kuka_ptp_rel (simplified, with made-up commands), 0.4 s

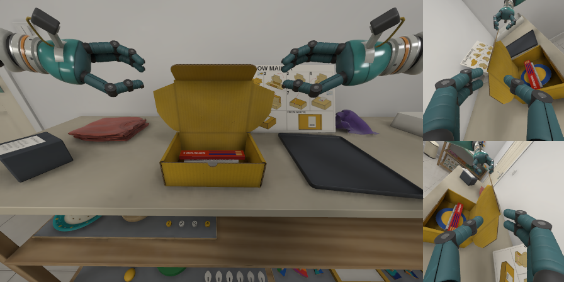R joints 39 54 -15 91 123 -54 -17, 546 -174 1045, 34 92 -18, 70 -12 70, 35, tips 0 -27 145, 12 26 147, -12 26 147. L joints 39 44 -4 90 110 -64 -11, 552 169 1045, 34 -92 -20, -70 -10 -70, 36, tips 0 27 145, 12 -26 147, -12 -26 146. Torso joints 478. Base. Head 0 28. Camera 199 0 1060, 88 0 -47, 0 -100 0

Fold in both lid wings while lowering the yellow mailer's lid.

R: PTP_REL {A1 9.17, A2 5.22, A3 -9.91, A4 -7.42, A5 -0.67, A6 -4.62, A7 28.55}
R: GRIP(35.3)
L: PTP_REL {A1 7.45, A2 5.36, A3 -7.34, A4 -7.99, A5 -0.82, A6 -5.01, A7 27.55}
L: GRIP(36.0)
